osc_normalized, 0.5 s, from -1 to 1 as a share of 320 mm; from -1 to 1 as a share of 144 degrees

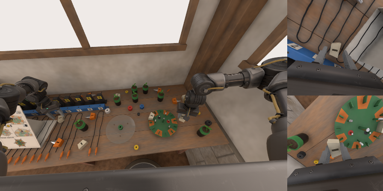R 412 -273 948, 0 0 -100, 30 95 0, 31. L 494 614 882, -18 -7 -98, -37 93 0, 50. Base. Head -3 50. Camera 126 -4 1525, 64 -3 -77, -5 -100 0

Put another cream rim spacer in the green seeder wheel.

[-0.056, 0.067, -0.122, 0.001, -0.001, -0.049, 1.00, 0.000, 0.000, 0.000, 0.000, 0.000, 0.000, 0.09, 0.000, 0.000, 0.000, 0.000, 0.000]
